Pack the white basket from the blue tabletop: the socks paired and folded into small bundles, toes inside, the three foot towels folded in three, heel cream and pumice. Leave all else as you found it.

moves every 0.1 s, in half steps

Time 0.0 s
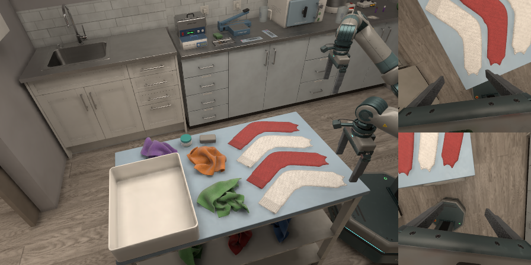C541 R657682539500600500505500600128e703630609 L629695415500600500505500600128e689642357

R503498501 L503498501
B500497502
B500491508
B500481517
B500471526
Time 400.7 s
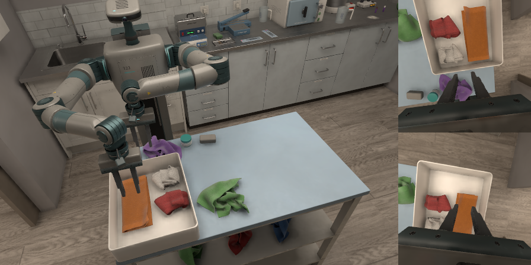C541 R427683386501599488403498474040e355628440 L430683446498600498403498474040e509618482

R493490504503500497500 L506490511503500495500
hold
R503498501
hold
hold
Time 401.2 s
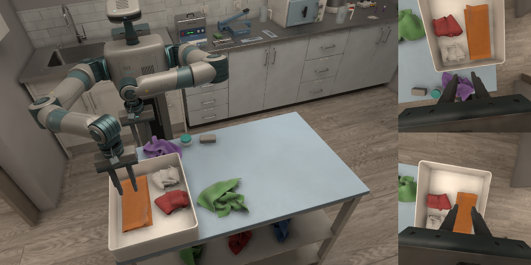C541 R426682387503599490403500474040e353628440 L431682447500600500403500474040e508616482

hold
L501498504
hold
hold
hold
hold
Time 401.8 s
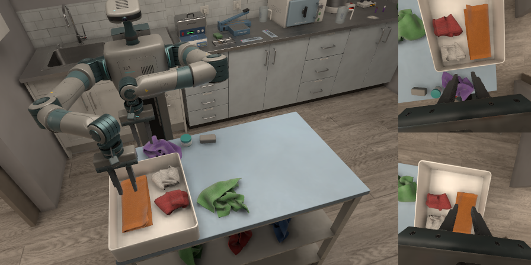C541 R426682387503599490403500474040e353628440 L431682447500600500403500474040e508616482

R484494528503514501500 L510502511500510500500
R471490552506528500500 L519506519500518500500
R458488571509540501500 L525510525501526502500
R457488580509544501500 L526510527501528502497
R458490582509546501500 L526510527500528500500
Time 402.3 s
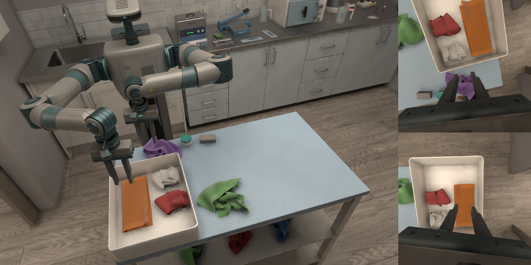C541 R420680397500600493400500495040e346627440 L435684451500600500401500488037e513618483

R461492580508546499500 L526510527500528500500
R463494580508546499500 L525510525500528500500
R464494582508546499500 L525512525500528500500
R466494583508546499500 L525512523500526500500
R468496582506546498500 L527512523500526500500
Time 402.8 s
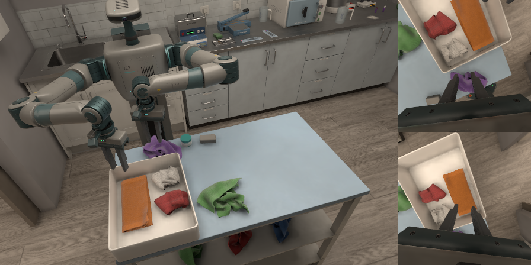C541 R412679414500600498404500528040e334627441 L440686455499600499400500508037e519621486

R473498583506546498500 L525512523500526500500
R475498582504546499500 L524512522502526499500
R477498583504546499500 L524512522502524499500
R479500583503546501500 L523512520500524500500
R480504585503546501500 L523512520500524500500
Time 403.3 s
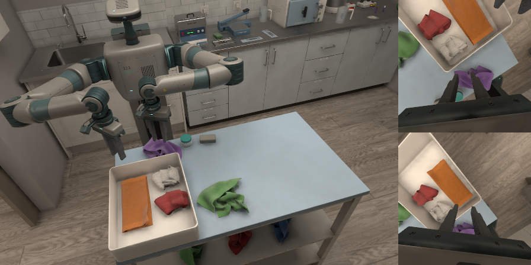C541 R407680430500600500418500557040e325627443 L445689459499600500403499525037e524624488

R482506586503546501500 L523512520500524500500
R486510585500548500500 L523514520500524500500
R486514585500548500500e482496508 L523514518500524500500
R488518584502548499500e490496508 L521514518500522500500
R491520585502548499500 L521512518499522498500
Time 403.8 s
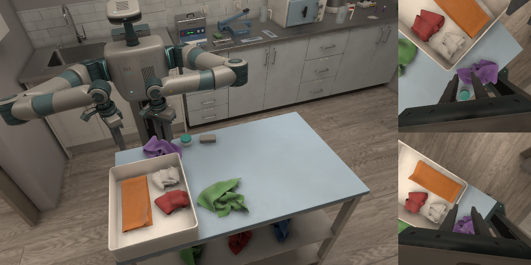C541 R404683447500600499442500581040e321626445 L450692463499600500409499541037e529628491

R492520585502548499500 L520512516499522498500
R495524586502548499500 L520512516500522500500
R497528587502548499500 L520516516500522500500
R500530589502548499500 L520514515500522500500
R502532588502548499500 L520516515500522500500
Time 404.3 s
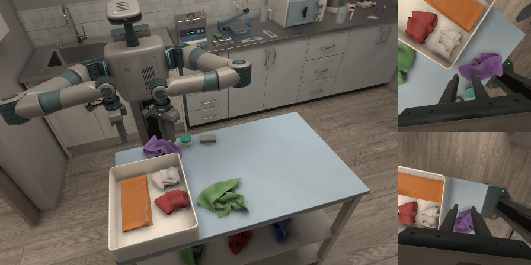C541 R404688464500600500473500596040e321626445 L454695465500600500417500555037e533630494

R503530583501546502500e528498491 L517514513500520500500
R503522560501534502500e525492494 L512510511
R503510535e515496495
R501502515502508499500e502500499
hold
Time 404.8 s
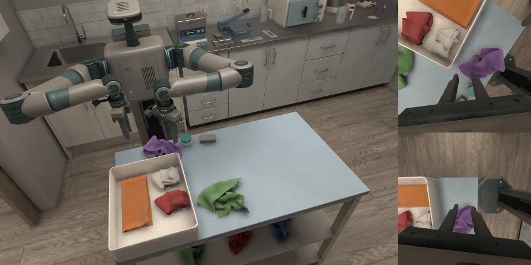C541 R404692474500600500491500600040e326625444 L456697467499600500421499561037e536632495

hold
hold
hold
R503498501
R504500501 L501498502
R504500501
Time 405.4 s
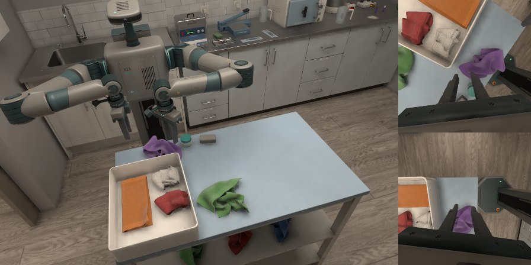C541 R405692474500600500491500600040e325625444 L456697467500600500421500561037e536632495

hold
hold
L501498502
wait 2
L508538499500506500500
L516574497499512498500
L520600496499514498500e515562506
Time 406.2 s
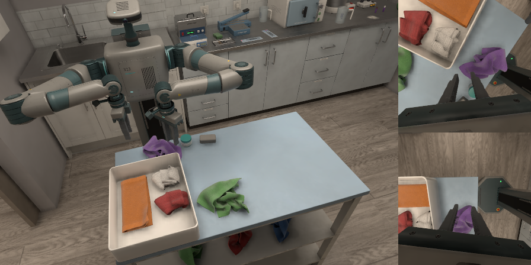C541 R405692474500600500491500600040e326625444 L457702466500600500422500563037e536635496

L517598494498512501500e510560505
L511586494e508554506
L505574496e503548503
L503564497
L501554496500500500500
